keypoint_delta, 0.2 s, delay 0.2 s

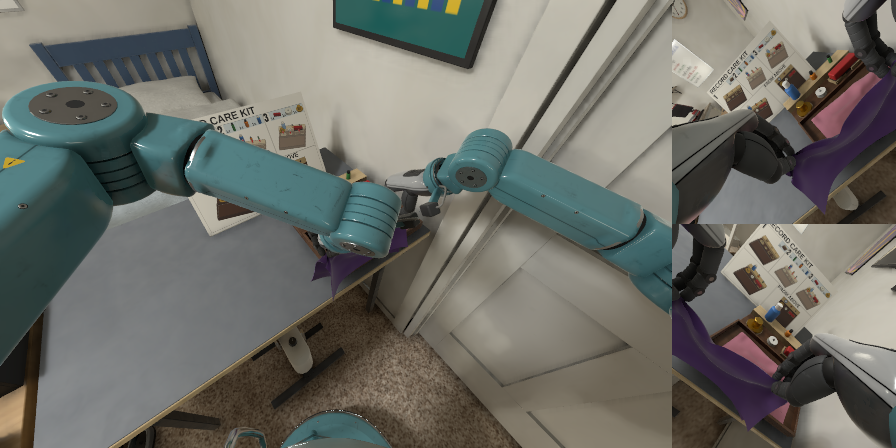R 135 398 380, 0 100 1, -57 -1 82, 0, tips 16 41 123, 22 54 125, 5 52 124. L -15 398 278, -1 100 0, 57 0 -82, 0, tips 16 -43 121, 22 -57 124, 5 -55 123. Base. Head 0 49. Camera 560, 0 75 66, 100 0 0

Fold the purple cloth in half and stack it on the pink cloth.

R583520507501501500501501499t501511496i499490496m500498499 L584520504504500501503500501t500493498i499508497m500501500 B500500500
